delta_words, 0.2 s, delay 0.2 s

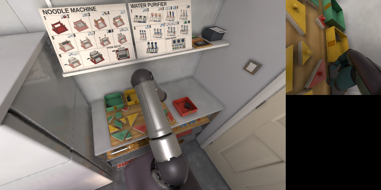R 58 794 644, 16 91 38, -92 0 38, 12, tips 15 27 125, 15 65 125, 6 44 74, -10 40 66, -21 39 59. Base. Camera 1697, 0 74 67, 100 0 0

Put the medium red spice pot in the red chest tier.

R right 3 down 14 away 2 tipaway 0 open 1t500500499i499501500m500500500r500500500l500500500 B500500500
